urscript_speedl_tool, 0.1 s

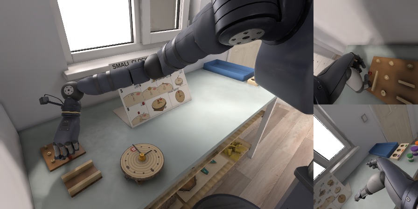R 555 236 799, -93 30 23, 25 3 97, 96, tips 15 -12 123, 21 106 124, 4 106 125, -13 107 122, -28 104 102. L -314 466 425, 0 100 0, 3 0 100, 10, tips 17 -29 106, 18 -65 108, 6 -43 74, -10 -40 66, -22 -39 60. Base. Camera 497, 0 52 85, 100 0 0

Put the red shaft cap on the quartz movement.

speedl(in_tool([0.000, 0.000, 0.000, 0.00, 0.00, 0.00]), a=5) # right
rq_move(0) # right
set_thumb([0.000, 0.000, 0.000]) # right
set_index([0.000, 0.000, 0.000]) # right
set_middle([0.000, 0.000, 0.000]) # right
set_ring([0.000, 0.000, 0.000]) # right
set_little([0.000, 0.000, 0.000]) # right
speedl(in_tool([0.002, -0.004, 0.048, 0.00, 0.00, 0.00]), a=5) # left
rq_move(226) # left
set_thumb([0.000, 0.000, 0.000]) # left
set_index([0.000, 0.000, 0.000]) # left
set_middle([0.000, 0.000, 0.000]) # left
set_ring([0.000, 0.000, 0.000]) # left
set_little([0.000, 0.000, 0.000]) # left
set_base([0.000, 0.000, 0.00])
